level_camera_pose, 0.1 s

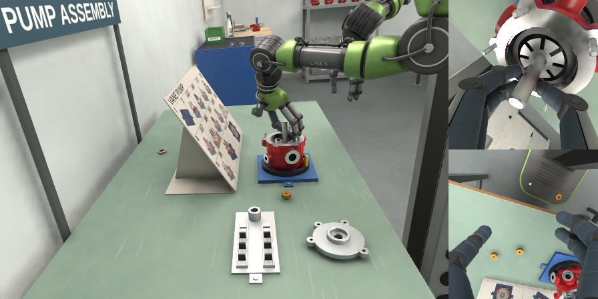R 367 319 1079, 0 100 0, 31 0 -95, 82, tips 0 -51 145, 12 49 146, -12 49 146. L 160 362 867, 45 88 -13, -54 39 75, 4, tips 0 11 145, 12 -11 146, -12 -10 146. Base. Camera 1319, -4 41 91, 100 9 0
R592580520500600500531500405082t500500500i500500500m500500500 L540591467545588487446539575004t500500500i500500500m500500500 B500500500

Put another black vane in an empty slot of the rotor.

R592580520500600500531500405083 L542583466545588486446539575005
